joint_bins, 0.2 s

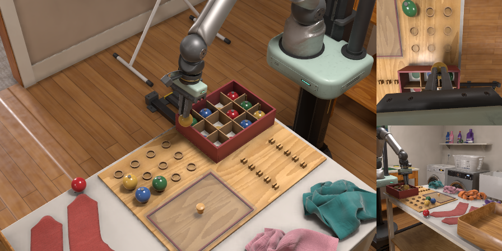R joints 6 32 11 95 -9 43 5, 621 27 147, 18 1 -98, 7 -100 0, 8. Torso joints 503. Base. Camera 1362 920 1275, -45 -53 -72, -76 65 -1

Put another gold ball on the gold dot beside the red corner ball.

133 108 129 162 131 114 125 0 128 128 128 128
